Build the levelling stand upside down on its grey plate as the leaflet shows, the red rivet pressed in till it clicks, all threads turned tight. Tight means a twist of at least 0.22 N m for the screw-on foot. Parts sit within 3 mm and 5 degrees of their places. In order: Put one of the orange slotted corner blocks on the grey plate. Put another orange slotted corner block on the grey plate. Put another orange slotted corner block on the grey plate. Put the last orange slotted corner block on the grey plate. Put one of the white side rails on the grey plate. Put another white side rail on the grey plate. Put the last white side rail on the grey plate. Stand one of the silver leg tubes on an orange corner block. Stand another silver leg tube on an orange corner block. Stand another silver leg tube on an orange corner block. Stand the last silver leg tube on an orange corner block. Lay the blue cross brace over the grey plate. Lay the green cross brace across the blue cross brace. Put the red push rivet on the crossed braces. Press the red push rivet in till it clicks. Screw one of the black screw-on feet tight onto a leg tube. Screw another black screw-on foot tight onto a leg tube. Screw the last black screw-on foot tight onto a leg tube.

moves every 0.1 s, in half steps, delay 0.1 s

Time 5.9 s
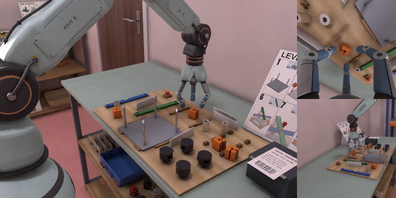C524 R539609476500600500423500564058t500463647i532519647m468519647e482499432

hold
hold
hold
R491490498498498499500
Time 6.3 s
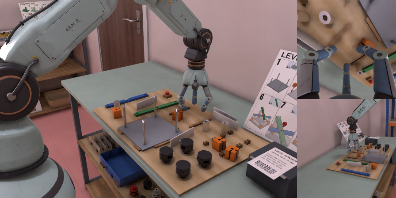C524 R539611476500600500423500564059t500463647i532519647m468519647e483500432

R477482497
R450484495500498500500
R429496492500496500500
R438508494
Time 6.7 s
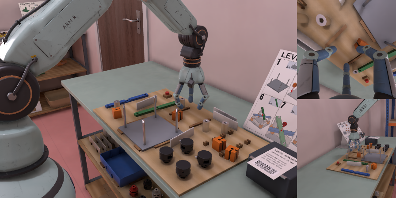C524 R534608476501600500423501563059t500463647i532519647m468519647e479495432

R460516496
R481512498
hold
hold
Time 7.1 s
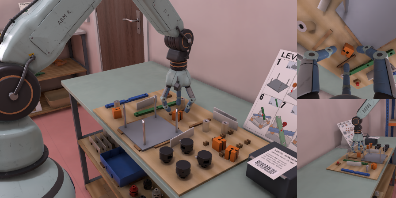C524 R524610474501600500422501562059t500463647i532519647m468519647e475491432

hold
R500508500t500505500i496497500m504498500
R499518502
R499522502t500505500i496498500m504497500
R500520500t500505500i496498500m504497500
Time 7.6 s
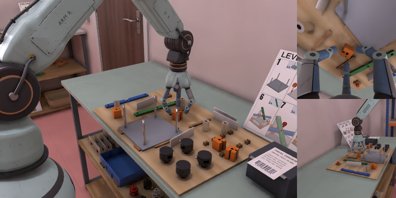C524 R524613475501600500422501562051t500467647i529517647m471517647e476493433

R498516499t500505500i496498500m504497500
R498510499t500505500i496498500m504498500
R500506500t500505500i496498500m504498500
Rt500505500i496498500m504498500
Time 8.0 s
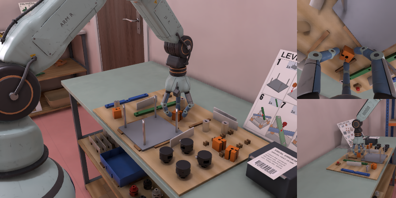C524 R524616474501600500422501562042t500472646i526515647m474514647e476494433

Rt500505500i496498500m504498500
Rt500505500i496498500m504498500
Rt500505500i496497500m505498500
Rt500505500i500500499m500500499
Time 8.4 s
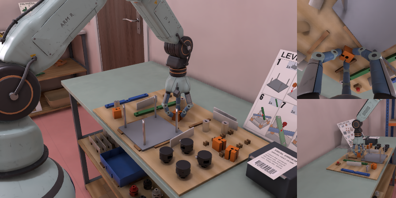C524 R524616475501600500422501562032t500479646i522513647m478512647e477494433

Rt500501500i498499499m502499499
Rt500503498i494497497m506497497
R500498500t500505497i489494496m511494496
R500494500
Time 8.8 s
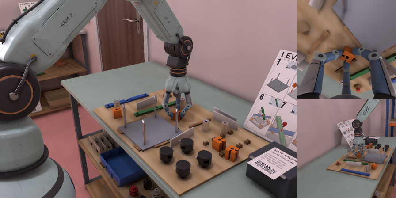C524 R524616474501600500422501562030t500481646i521512646m479512646e477494433

R500480500i491496497
R497460500500504500500m509496497
R491432498500508500500i491497497
R479412494500512500500m509497497
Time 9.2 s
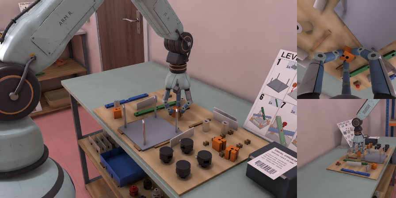C524 R523610474501600500423501564028t500481646i521511646m479511646e473489430

R456412485500514500500
R432426479499516502500
R413448474499516502500
R401466469499514502500
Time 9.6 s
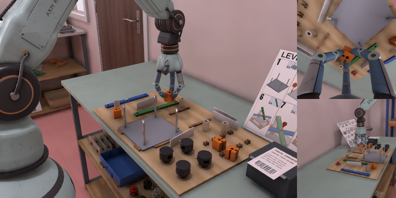C524 R512592471501600500431501572028t500481646i521511646m479511646e460475422

R398476467500514503500
R397482465500516503500
R396486467499516502500
R401492469499514502500
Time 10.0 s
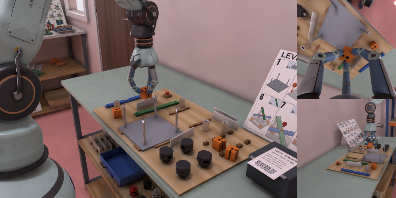C524 R492587464501600500438500579028t500481646i521511646m479511646e450467415

R426508476499512502500
R457524486499508502500
R481522495
hold
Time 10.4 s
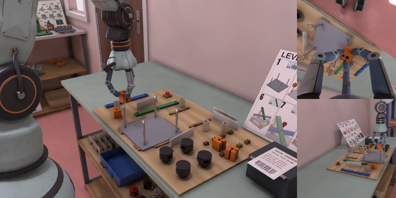C524 R476590458501600500446501584028t500481646i521511646m479511646e443463410

hold
Ri490497496m510497496
hold
R501504498502502501500
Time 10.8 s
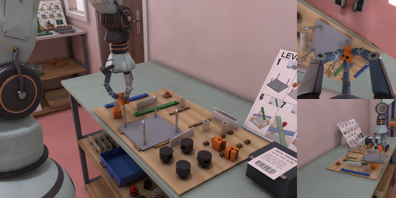C524 R476590458501600500446501584028t500481646i521512646m479511646e443464410

R501506498504502501500
R501508498
R500508500
R500508500
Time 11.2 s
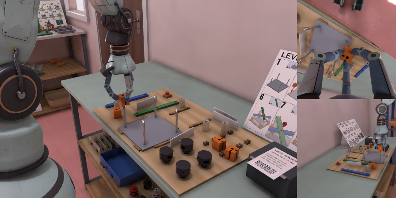C524 R476591458500600502446499584028t500481646i521512646m479511646e444464411

R500508500
hold
hold
hold
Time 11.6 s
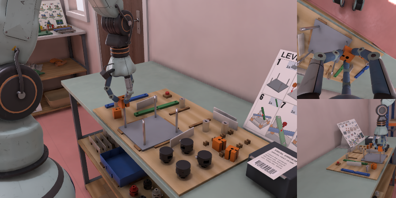C524 R476593458500600502446499584028t500481646i521512646m479512646e444464411

R500522500
R500546500
R500560500
R500564500
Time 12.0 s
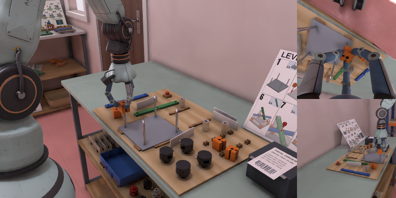C524 R476601458500600501446499584028t500481646i521512646m479512646e448467417

R500564497
R501558498
R500542500
R500524500
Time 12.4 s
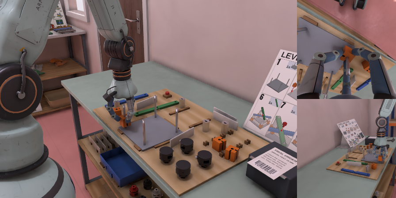C524 R476613458500600501446499584028t500482646i520512646m479512646e454474425

hold
R500502500t500503499i490497497m510497496
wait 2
Rt500502499i492498497m508498497
R500500500t500501500i497499499m503499499
Rt500499500i501501500m499501500
R500496500t500497500i503502500m497502500
R500484500t500495500i504503500m496503500
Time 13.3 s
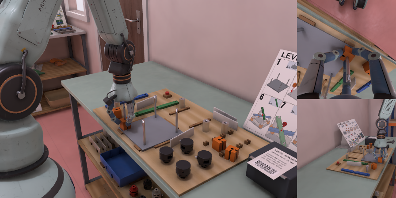C524 R476615458500600502446499584031t500481646i522513647m478512647e455474426

R500464500t500483501i513507500m487508500
R499434502500506500500i510505500m491506500
R497410507500510500500i507504500m494504500
R487410528500512500500i502501500
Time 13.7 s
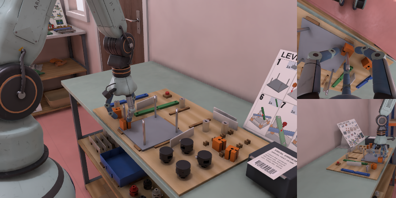C524 R476604459500600502449499586056t500466647i532518647m468519647e448467417

R478432552499512502500t500498500
R471478574497512500500
R466526586497512500500
R467562579499512502500
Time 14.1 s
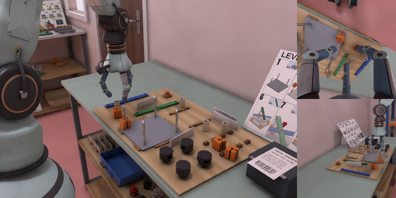C524 R470594471501600501457500590059t500463647i532519647m468519647e445468421

R474576561502512501500
R485570537502510501500
R493556518500508500500
R498532506
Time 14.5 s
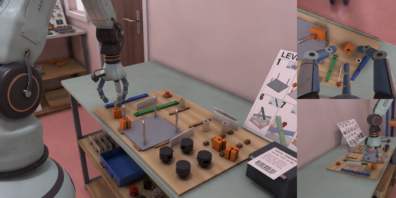C524 R466608483500600499464501593059t500463647i532519647m468519647e448477435

hold
hold
hold
R500510500t500506500i496497500m504497500
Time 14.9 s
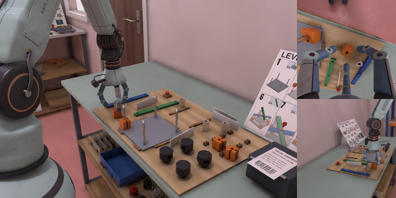C524 R465611483500600500465500594059t500463647i532519647m468519647e449478435

R500518500
R500520500t500506500i496497500m504497500
R500520500t500506500i495498500m504497500
R500516500t500506500i495498500m504498500
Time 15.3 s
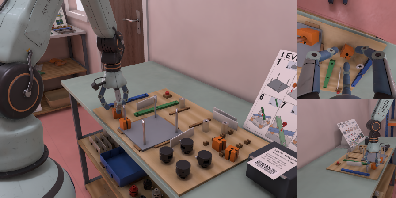C524 R465614483500600500465500594049t500468647i529516647m471517647e449480437

R500510500t500506500i495498500m504498500
R500504500t500506500i496497500m504498500
R500502500t500506500i496497500m504498500
Rt500506500i496497500m504498500
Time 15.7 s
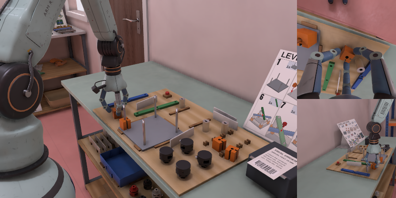C524 R465616483500600500465500594036t500476647i523513647m476514647e450481439

Rt500506500i495498500m504498500
Rt500506500i499500500m501500500
Rt500503498i496498498m504498498
Rt500505497i491495496m509495496
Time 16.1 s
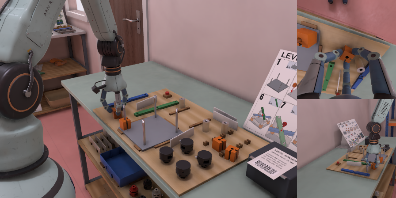C524 R465616483500600500465500594030t500482647i522512647m478513647e450481439

Rt500504497i490494496m510494496
R500498500i491495496m509495497
R500494500m508496497
R500480500i491497497m508497497
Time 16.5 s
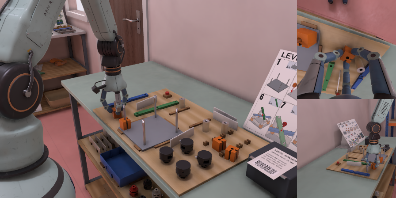C524 R465616483500600500465500594028t500482646i521511646m479511646e450481438

R500462500
R503434497502496501500
R506412489500492500500
R515408469500492500500
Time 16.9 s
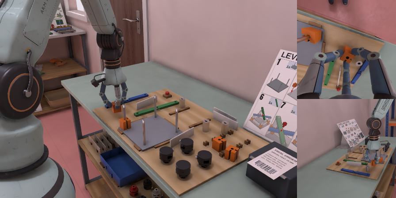C524 R466605482500600501463500593028t500482646i520511646m479512646e447473429

R526418449500492500500
R538442428500492500500
R546466414499492502500
R551480405497492500500i491497496m509498496
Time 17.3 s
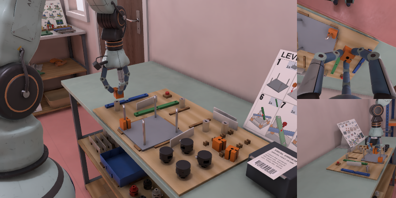C524 R472590470500600501458499591028t500482646i520511646m479512646e444465414

R550486404498492499500
R550490404498492499500
R551490402498490499500
R551494405498490499500
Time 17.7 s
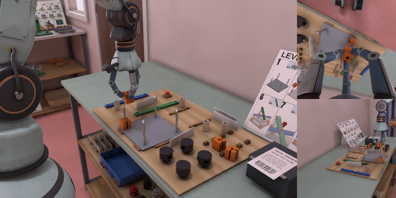C524 R483586449500600501452499588028t500482646i521511646m479512646e441461403

R547502410497492500500
R537516432497494500500
R521528461
R510522485497498497500
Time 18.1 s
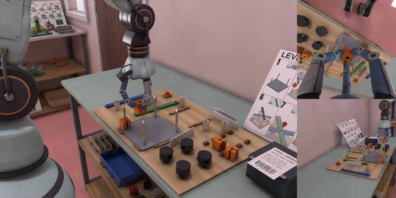C524 R492587433499600501447499585028t500482646i521511646m479512646e442461401

hold
hold
hold
R501502496502502501500
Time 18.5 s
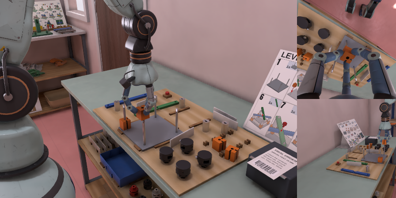C524 R493590431500600500446500584028t500482646i521511646m479512646e444462402

R502504494503502503500i490498496m509497497
R501506496
R501510498
R500512500
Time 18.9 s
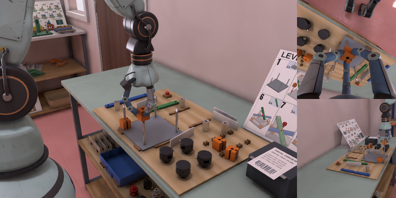C524 R493591430499600502447498585028t500482646i520512646m479512646e446462402

R500512500
Rt500503499m509498497
hold
hold
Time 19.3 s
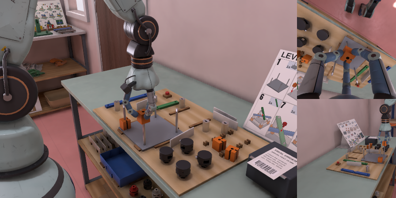C524 R493593430499600501447498585028t500482646i520512646m479512646e447463403

R500522500
R500546500
R500562500
R500566500
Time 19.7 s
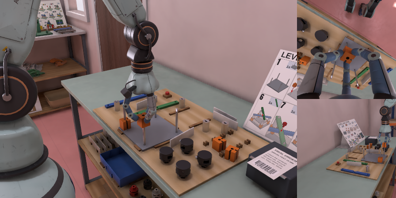C524 R493599430499600501447498585028t500482646i520512646m479512646e453466407

R498564499i491497497
R498558499
R500542500i490497496
R500524500m510498497
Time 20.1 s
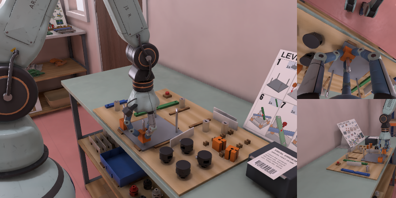C524 R493613431499600501447498585028t500483646i520512646m479513646e463472413

R498512499
Rt500502499i491497497
Ri490497497
hold
Ri492498497m508498497
R500500500t500501500i498499499m503499499
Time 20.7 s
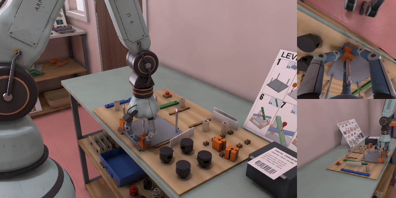C524 R493615431499600502447498585028t500482646i520512646m478513646e464473414

R500498500t500499500i501501500m499501500
Rt500497500i503502500m497502500
R500496500t500495500i504503500m496503500
R500484500t500482500i513508500m487508500
R500464500i510506500m490506500
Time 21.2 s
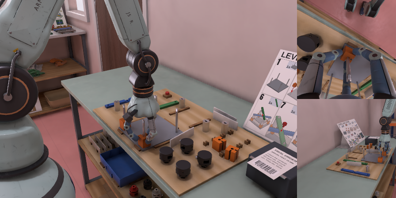C524 R493613430499600502447498585040t500476646i525515646m473516646e462472413

R503432500500492500500t500487500i507504500m494503500
R508410499500484500500
R532412498500480500500m501499500
R562432496500480500500
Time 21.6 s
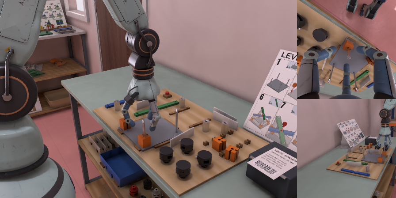C524 R496596430500600502439499579059t500463646i532519646m467519646e451464405

R587472494500480500500
R602512492500478500500
R606532490498478499500
R603538491498480499500
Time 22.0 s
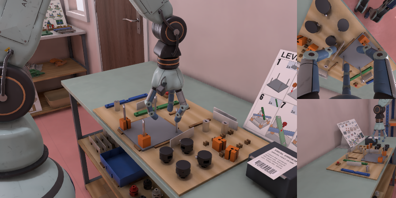C524 R517595429499600501427498568058t500463646i532519646m468519646e462470407

R604540492500480497500
R604540492500480497500
R604540492500478497500
R600540491500480497500
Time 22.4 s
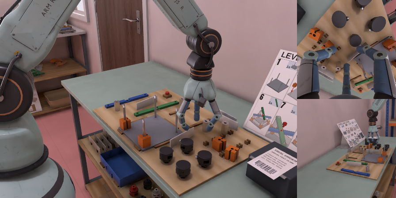C524 R537603427499600501418499558058t500463646i532519646m468519646e475479409

R575538494500484497500
R548536495500488497500
R521522499
hold
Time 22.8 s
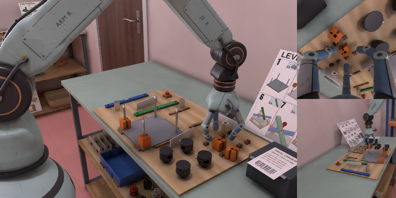C524 R551611426499600500412499548058t500463646i532519646m468519646e489491409

hold
hold
R500510500t500504500i496497500m504498500
R500518500500498497500
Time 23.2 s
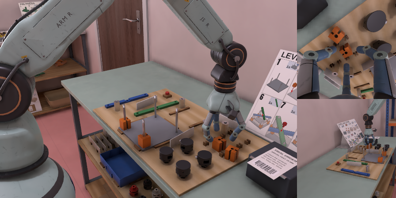C524 R551611426500600500412500548057t500463646i531519646m468519646e489491410

R500522500t500504500m504498500
R499520502500500500500t500504500i496498500m504498500
R500516500t500504500i496498500m504498500
R500508500t500504500i496498500m504498500
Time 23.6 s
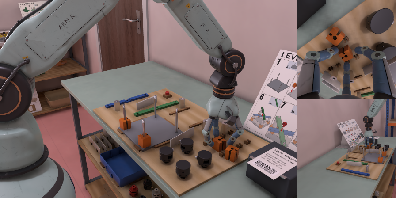C524 R551616426501600500412500548046t500469646i527516646m473516646e490493410

R500504500t500504500i496498500m504497500
Rt500504500i496498500m504497500
Rt500504500i496498500m504497500
Rt500504500i496498500m504498500
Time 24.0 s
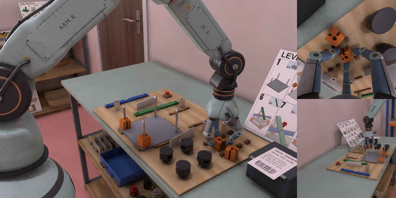C524 R551616426501600500412501548036t500474646i522513646m477513646e491494410

Rt500504500i496498500m504498500
Rt500499500i496497500m499500500
Ri496497500m499500500
Ri496497500
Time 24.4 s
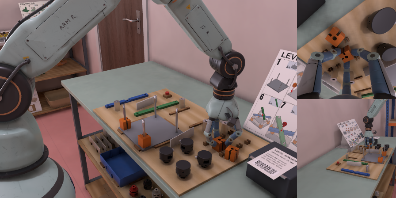C524 R551616426501600500412500548033t500474646i518511647m478513647e491494410

Rt500501500i499499500m502499500
R500496500t500505499i496498498m507496498
R500482500500504500500t500504499i498499498m505497498
R499464502500512500500t500504499i497498498m505497498
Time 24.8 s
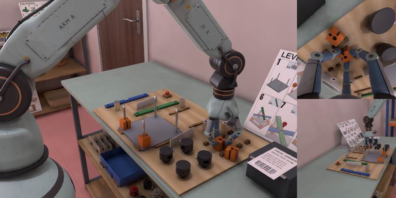C524 R551614426501600500413500549029t500475646i516509646m479513647e490493410

R496438505500526500500t500504499i496498498m505496498
R487416513500542500500t500505499m506496498
R472414529500550500500i495497498
R457428547502552501500t500506498i494497498m507495497
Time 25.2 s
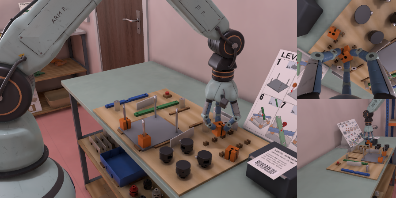C524 R548598429501600500430501571029t500476647i516509646m480513647e481484409

R442448561502554501500i494497497
R433470570499552502500t500506497m508494496
R428482576499554502500i494497497
R427486577502554501500
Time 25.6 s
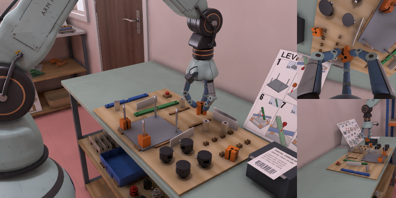C524 R534590444502600500464501593028t500476646i516509645m480512646e470477413

R428486576502554501500
R430488574502554501500
R428488576502554501500
R430488574500554503500
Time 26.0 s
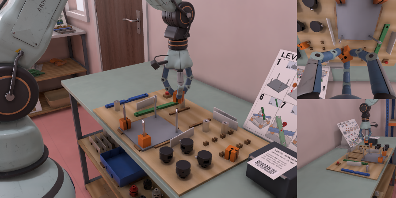C524 R520588458502600500499500600028t500476646i516509645m480512646e464474417

R430490574502554501500
R434498572502552501500
R453514552502540501500
R475528528502528501500
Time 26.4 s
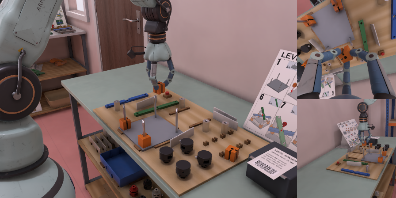C524 R504587475502600500540500592028t500476646i516509645m480512646e457474423

R491522511502516501500
hold
hold
hold
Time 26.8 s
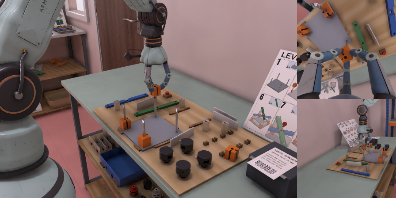C524 R503590476501600500547499589028t500476646i516509645m480512646e458475424

R499500502498500499500
R499502504494500498500
R499506504
R499508502
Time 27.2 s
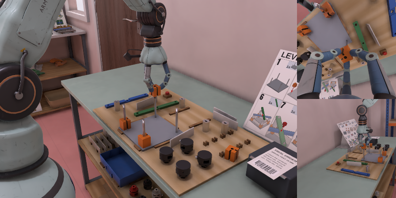C524 R503591477502600498547501588028t500476646i516509645m480512646e458476425

R498508499
R500508500
R500506500
hold
